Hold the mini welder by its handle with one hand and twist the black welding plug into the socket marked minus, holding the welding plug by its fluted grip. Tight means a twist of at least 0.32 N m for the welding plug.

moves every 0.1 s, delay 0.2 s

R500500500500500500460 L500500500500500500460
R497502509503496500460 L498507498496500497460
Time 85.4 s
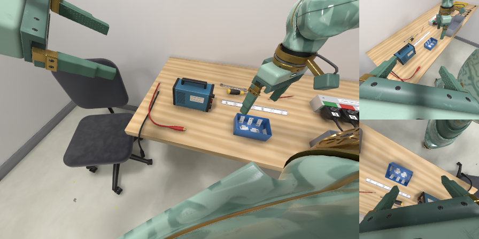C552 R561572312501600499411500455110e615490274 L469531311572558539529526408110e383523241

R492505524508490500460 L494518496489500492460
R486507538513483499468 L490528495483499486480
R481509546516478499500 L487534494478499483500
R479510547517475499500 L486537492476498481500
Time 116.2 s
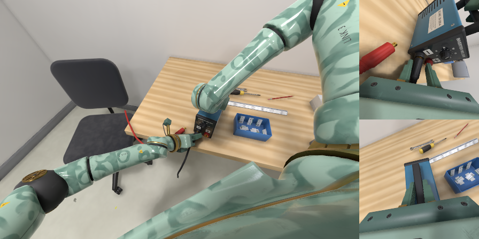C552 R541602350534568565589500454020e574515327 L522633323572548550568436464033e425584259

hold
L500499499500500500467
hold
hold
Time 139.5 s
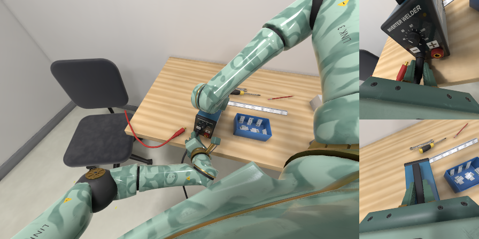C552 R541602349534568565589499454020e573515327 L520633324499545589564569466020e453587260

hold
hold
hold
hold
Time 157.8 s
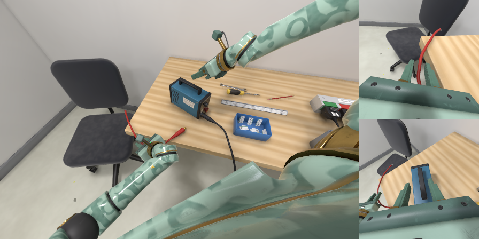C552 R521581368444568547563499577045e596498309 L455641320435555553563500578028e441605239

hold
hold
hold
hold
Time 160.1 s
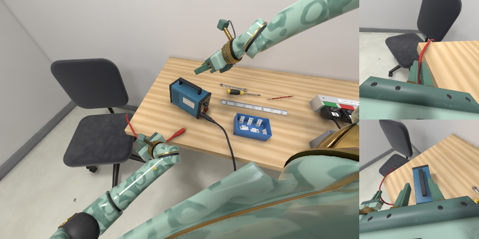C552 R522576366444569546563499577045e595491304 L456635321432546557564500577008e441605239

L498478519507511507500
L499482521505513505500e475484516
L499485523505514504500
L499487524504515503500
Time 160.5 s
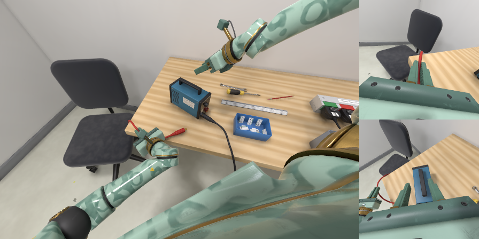C552 R522576366444569546563499577045e595491304 L455623328436529572575500566008e432600245

L500489524503515502500
L501491524503515501500
L502494524502515500500
L503497525500516500500
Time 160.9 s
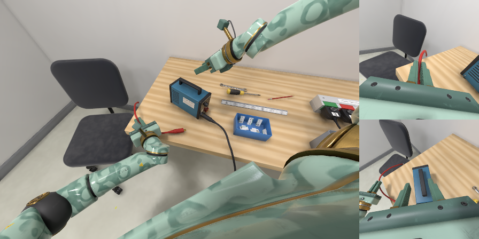C552 R522575366444569547563499577045e595491304 L455618339452522585587500549008e423592251

L504498525500516500500
L504500524499516500500
L506503523496515499500
L506506522494514499500
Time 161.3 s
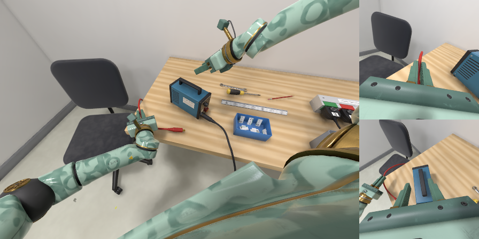C552 R522576366444569547563499577045e595491304 L456617348470521593595499531008e418584255

L507508521492513499500
L507511519491512499500e501477515
L506514516488510499500e505478515
L504517513486507499500e509482513
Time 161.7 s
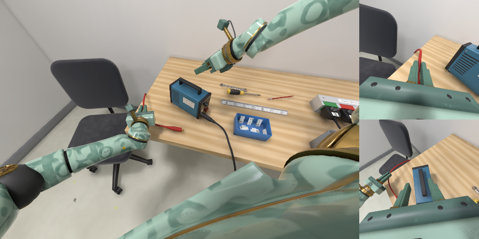C552 R523576366444569547563499577045e595491304 L459620358490529595599500511008e416576261

L504519509485504499500e513485513
L503520506485502500500
L501519504486501500500
L501517502488501500500
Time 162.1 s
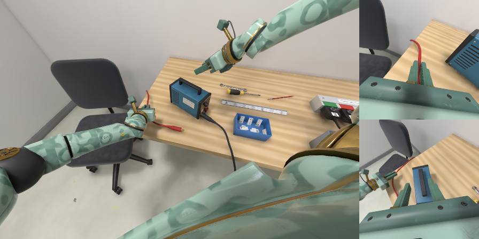C552 R522576366444569547563499577045e595492304 L461628364501547588600499500008e419568267

L501514500490500500500
L500509499493500500500
L499504499496500500500
L500501499
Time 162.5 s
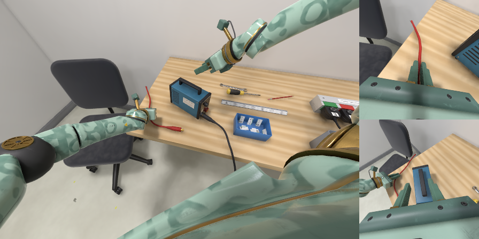C552 R522576366444569547563499577045e595491304 L461636365502562579600499499008e426564270

hold
hold
hold
L501493499504501500500
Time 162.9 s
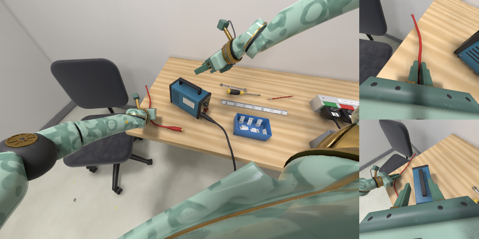C552 R522576366444569546563499577045e595491304 L461637365502564576600499499008e427564271

L502486499508502500500
L504480498511502500500
L504476497514502499500
L505474497515503499500
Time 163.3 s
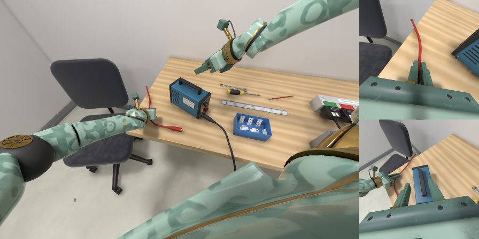C552 R522576366444569546563499577045e595491304 L461634365502560580600499497008e424564270

L506474497516503499500
L508473496516502499500
L509473495516502499500
L510473495516501499500
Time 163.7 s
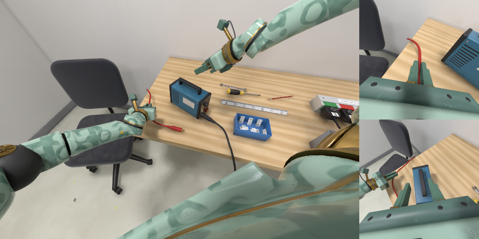C552 R522576366444569546563499577045e595491304 L464622364506540592600499494008e417569265

L511473494514500499500e498508495
L510476493511497499500e501506497
L507482494507495500500
L499500499500493500500
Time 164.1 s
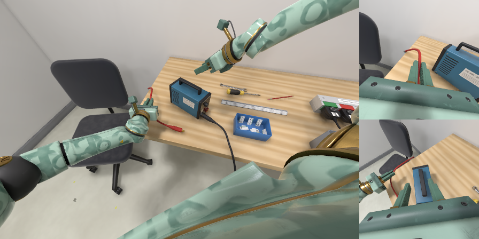C552 R522576366444569546563499577045e595491304 L468611361507520598600499493008e415573262

L491518505493491500500
L489526507489493499500
L489526506487495499500
L491526505485498499500
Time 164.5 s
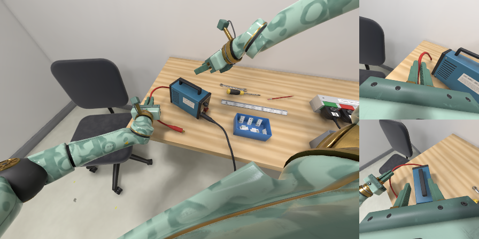C552 R522576366444569546563499577045e595491304 L467612362498521598600499503008e418575263

L492526504484499500500
L493526503484500499500
L495524502485500499500
L496522501486500499500
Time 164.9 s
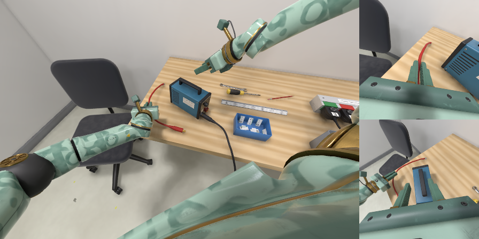C552 R522576366444569547563499577045e595491304 L463625364494544590600500507008e422572266

L497519501488500499500
L498515500490500499500
L499511500493500499500
L499506500496500500500
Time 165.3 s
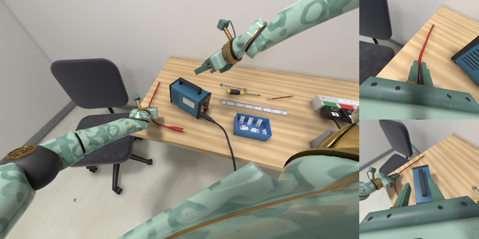C552 R522576366444569547563499577045e595491304 L461634365494559581600499507008e426570268

hold
hold
hold
L500500499500500500532
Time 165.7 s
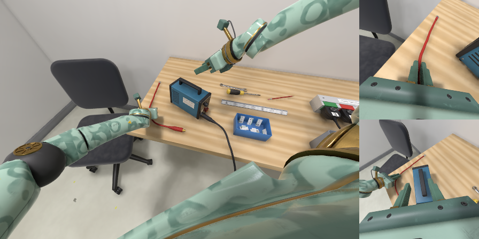C552 R522576366444569546563499577045e595491304 L461637365495565576600500507008e428569269

hold
hold
hold
hold
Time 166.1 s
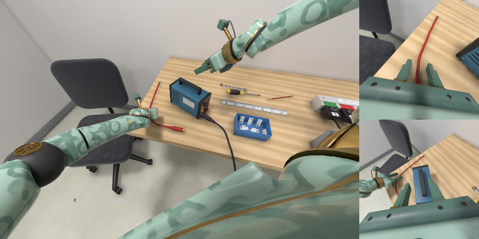C552 R522576366444569546563499577045e595491304 L461637365495565576600500507040e428569269

hold
L500493497
L500482494
L500472490
L500466486e476480499
L501463482
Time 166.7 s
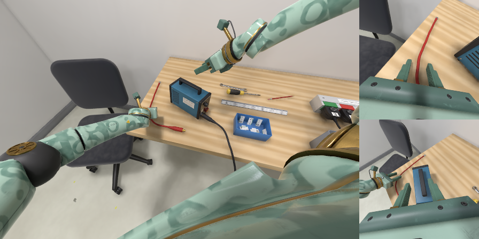C552 R522576366444569546563499577045e595491304 L461634364495565576600499507040e425568269

L502462480
L502463481
L501466483
L500476488
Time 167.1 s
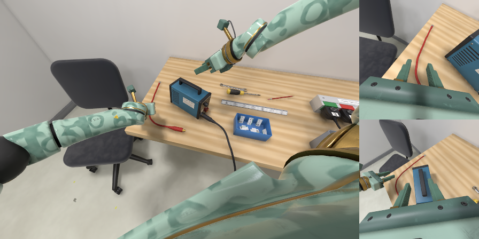C552 R522576366444569546563499577045e595491304 L462618357495564576600499507040e415560268

L500488494
hold
L501499500
hold
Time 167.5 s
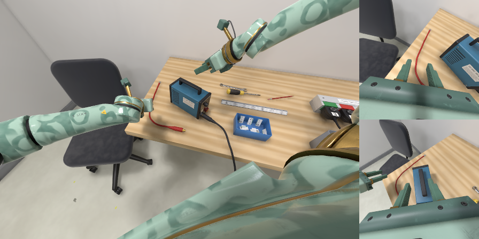C552 R522576366444569546563499577045e595491304 L462608352495564576600499507040e410554266

hold
hold
hold
hold
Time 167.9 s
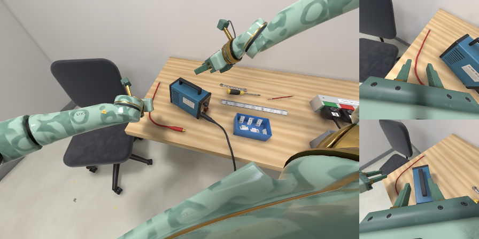C552 R522576366444569546563499577045e595491304 L462608352495564576600499507040e410554267

hold
hold
hold
hold
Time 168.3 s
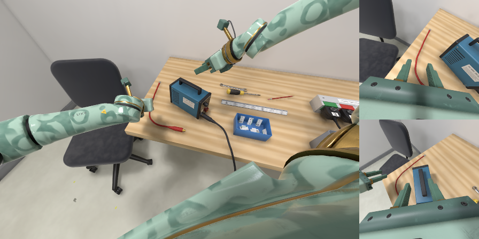C552 R522576366444569546563499577045e595491304 L462608352495564576600499507040e410554267

done
